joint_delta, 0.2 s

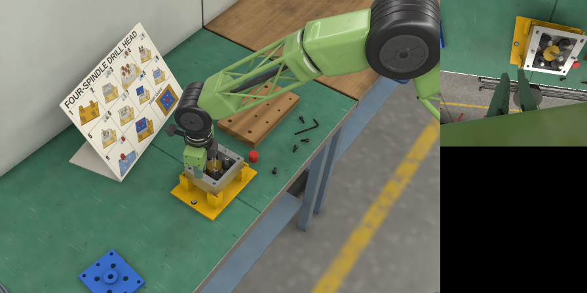R joints -9 44 87 0 49 0, 937 138 177, 0 0 -100, 15 -99 0, 17. Torso joints 657. Base. Camera 590 859 1202, 25 -61 -75, -93 -38 0

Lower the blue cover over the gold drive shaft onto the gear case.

R502499501501499498500 B509531533
